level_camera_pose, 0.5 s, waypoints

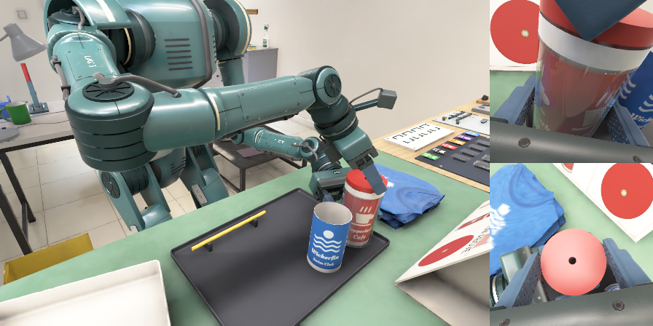R 237 276 465, 59 81 6, 8 1 -100, 72. L 237 373 461, 27 27 -92, -96 0 -29, 72. Base. Camera 435, 0 47 88, 100 0 0
R559569366559581506508501400072 L559593365527527408404500471072 B500500500

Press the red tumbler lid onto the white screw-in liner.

R559568366559581506508501400086 L559593365527527408404500471068
